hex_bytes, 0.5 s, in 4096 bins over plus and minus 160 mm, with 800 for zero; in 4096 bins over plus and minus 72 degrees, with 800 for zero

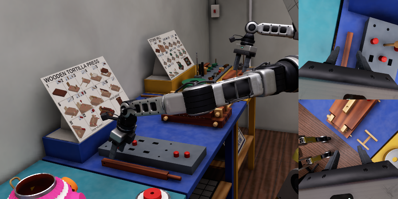R 422 410 1542, -31 94 -14, -41 0 91, 56. L -177 572 1074, -37 90 20, 48 0 88, 52. Base. Camera 643, -3 33 95, 100 9 0

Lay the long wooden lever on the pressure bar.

8008008008008008007DE7BC7EF925800800800860800800800
